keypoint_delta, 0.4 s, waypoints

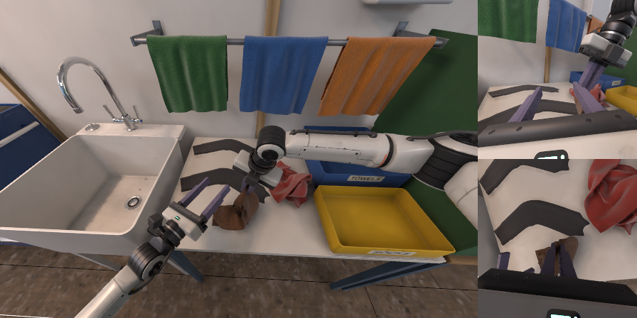R 27 471 320, -17 97 20, 88 24 -42, 10. L -77 440 313, 55 0 84, 81 -25 -53, 80. Base. Head 0 45. Camera 1360, 0 71 71, 100 0 0

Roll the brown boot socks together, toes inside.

R467500517499500494492498500 L500500500500500500500501500 B500500501 E501500
